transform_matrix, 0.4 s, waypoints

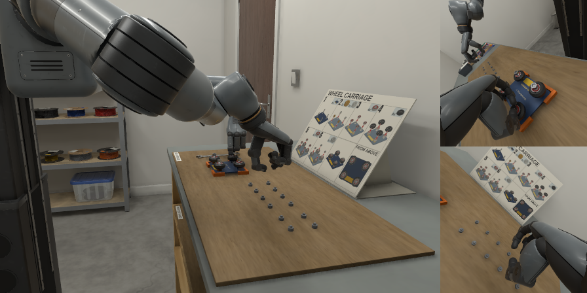R 509 -109 999, 0 0 -100, 98 19 0, 8, tips 17 29 108, 25 64 109, 6 43 75, -13 40 66. L 500 241 950, 1 0 -100, 19 98 0, 1, tips 17 -34 107, 25 -57 109, 6 -45 63, -13 -42 57. Base. Camera 243 -835 1243, 19 95 -23, 98 -19 0
right matrix: -0.193 0.981 -0.002 0.509 0.981 0.193 -0.002 -0.109 -0.002 -0.002 -1.000 0.999; gripper: 0.008; thumb: 0.017 0.029 0.108; index: 0.025 0.064 0.109; middle: 0.006 0.043 0.075; ring: -0.013 0.040 0.066
left matrix: -0.983 0.185 0.006 0.500 0.185 0.983 0.001 0.241 -0.006 0.002 -1.000 0.950; gripper: 0.001; thumb: 0.017 -0.034 0.107; index: 0.025 -0.057 0.109; middle: 0.006 -0.045 0.063; ring: -0.013 -0.042 0.057
base: 0.000 0.000 0.000

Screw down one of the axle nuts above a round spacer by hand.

right matrix: -0.193 0.981 -0.003 0.510 0.981 0.193 -0.001 -0.110 -0.001 -0.004 -1.000 0.998; gripper: 0.009; thumb: 0.017 0.028 0.108; ring: -0.013 0.040 0.067
left matrix: -0.866 0.500 0.004 0.502 0.500 0.866 -0.003 0.236 -0.006 -0.001 -1.000 0.949; gripper: 0.002; thumb: 0.017 -0.033 0.107; index: 0.025 -0.058 0.109; middle: 0.006 -0.045 0.064
